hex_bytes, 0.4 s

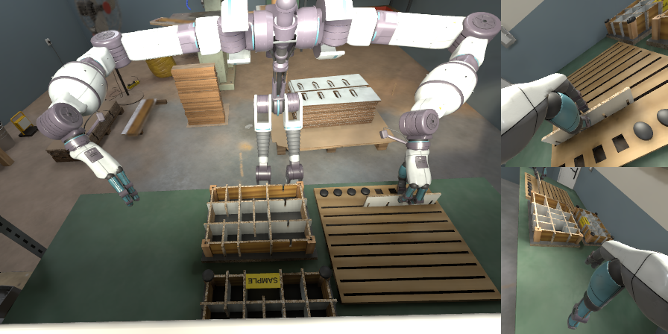R -456 585 512, 0 100 0, 75 0 -66, 119, tips 21 -14 152, 30 130 154, 6 130 155. L 489 700 523, 0 100 -5, 0 5 100, 3, tips 21 -46 153, 30 -69 155, 5 -69 155. Base. Camera 772, -4 71 70, 100 6 0

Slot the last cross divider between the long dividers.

8008008008008008000008008008008008008008008008008007F8748800800800FFF8067C07E88008307EB8068117F6800800800
